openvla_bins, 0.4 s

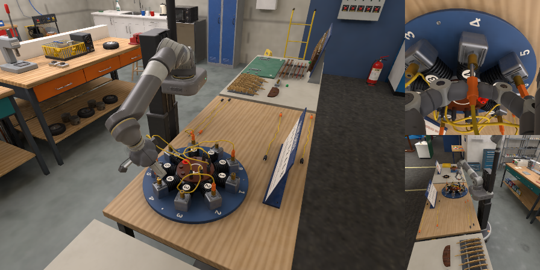R -182 145 961, 25 63 74, -67 -44 60, 8, tips 0 -17 158, 30 104 173, 0 14 160, -30 95 176. Base. Camera 1644, 0 -83 -56

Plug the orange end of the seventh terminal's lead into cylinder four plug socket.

132 126 130 144 138 116 0 128 128 128 128 128 128 128 128 128 128 128 128 128 128 128
